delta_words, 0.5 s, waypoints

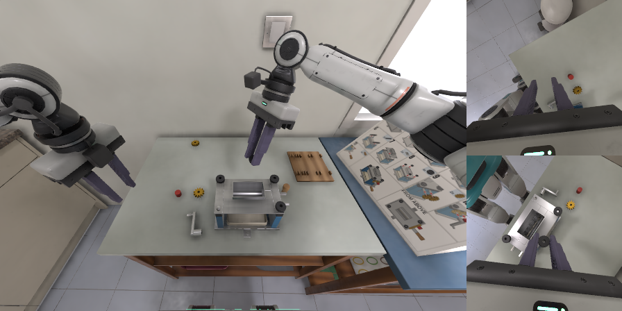R 56 323 306, -24 94 -24, -44 12 89, 26. L -288 353 218, 0 100 1, 31 -1 95, 36. Base. Head 0 46. Camera 530, 0 72 70, 100 0 0

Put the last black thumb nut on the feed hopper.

R left 85 down 33 near 96 tipnear 5 ccw 29 tipleft 14 close 26 L right 0 B500500500 E499500
